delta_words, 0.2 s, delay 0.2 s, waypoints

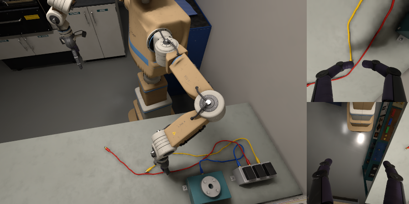R -425 611 711, 0 100 0, 35 0 -94, 126, tips 0 -74 146, 0 74 147. L 10 865 199, -3 100 -3, 62 0 -79, 18, tips 0 17 130, 0 -17 130. Base. Camera 941, -2 83 56, 100 3 0

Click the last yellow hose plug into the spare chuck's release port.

R right 1 near 1 tipaway 0 L right 2 tipaway 0 open 1t500500499i500500500 B522497486
